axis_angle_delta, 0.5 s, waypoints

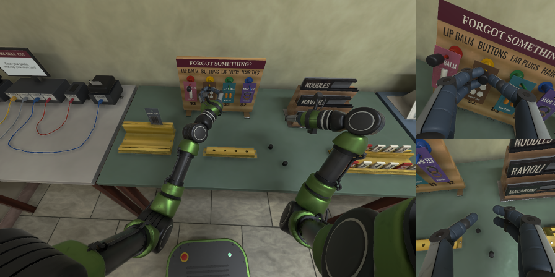R 550 -370 204, 70 -6 -71, -9 -100 0, 26, tips 0 -22 145, 12 21 146, -12 21 146. L 724 -43 212, 100 0 -2, 1 -97 26, 7, tips 0 11 143, 12 -12 145, -12 -14 145. Base. Head -3 54. Camera 103 -5 703, 59 -3 -81, -5 -100 0

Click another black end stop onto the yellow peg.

right position: 0.0 0.0 -0.3; rotation: 0.45 0.50 -0.75 1.3; gripper: 2.7; thumb: 0.0 0.0 0.0; index: 0.0 0.0 0.0; middle: 0.0 0.0 0.0
left position: -0.2 0.1 -0.1; gripper: 1.1; thumb: 0.0 0.3 0.0; index: 0.0 -0.2 0.0; middle: 0.0 -0.2 0.1
base: 0.1 0.0 0.0
